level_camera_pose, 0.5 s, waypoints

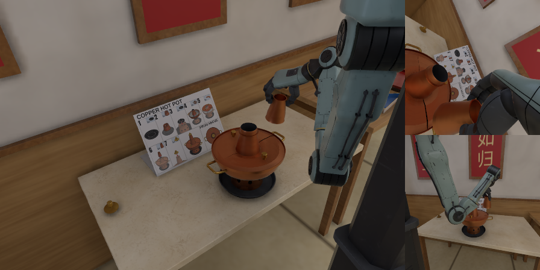R 268 546 988, -2 92 39, -93 -16 33, 46, tips 20 23 149, 31 88 150, 8 86 149, -13 52 67. Base. Camera 911, -3 57 82, 100 6 0
R567637497498592539407484533046t500500500i500500500m500500500r500500500 B500500500

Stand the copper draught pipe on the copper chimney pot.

R542627486495592538405484528031t504536490i498482496m500485495
